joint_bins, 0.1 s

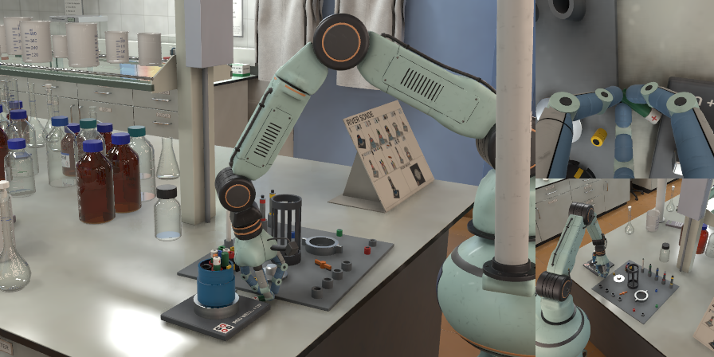R joints -28 51 97 -18 45 -20, 414 182 820, -14 -28 -95, 44 84 -32, 8, tips 0 -11 144, 11 4 145, -12 5 144. Torso joints 313. Base. Camera -303 1311 1446, 52 -81 -27, -84 -54 1

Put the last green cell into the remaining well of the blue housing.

128 127 128 128 129 128 0 128 128 128 128 128 128 128 128 128 128 128 128 128
